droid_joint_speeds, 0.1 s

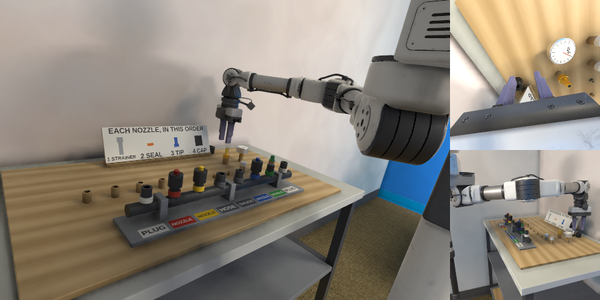R joints 50 96 -92 78 -84 90 -57, 830 -119 79, -1 1 -100, -99 11 1, 38. Torso joints 587. Base. Camera 76 496 312, 74 -61 -28, -60 -79 14

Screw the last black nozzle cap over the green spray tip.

[-0.16, -0.06, -0.05, -0.32, -0.05, -0.07, 0.05, 0.66, 0.000, 0.000, 0.000, 0.00]
